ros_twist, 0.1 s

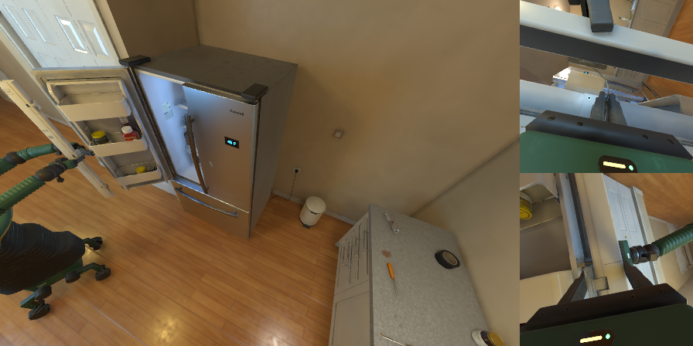R 678 -24 1252, 39 86 -34, -91 41 0, 72. L 758 26 1220, 61 -79 0, 0 0 -100, 9. Base. Camera 1015 -1462 2131, 49 49 -72, 76 -64 8

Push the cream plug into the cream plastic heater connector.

right_twist: {linear: {x: 0.000, y: 0.000, z: 0.000}, angular: {x: 0.00, y: 0.00, z: 0.00}}
right_gripper: {position: 0.062}
left_twist: {linear: {x: -0.011, y: 0.001, z: -0.002}, angular: {x: 0.00, y: 0.00, z: 0.00}}
left_gripper: {position: 0.000}
cmd_vel: {linear: {x: 0.000, y: 0.000}, angular: {z: 0.00}}
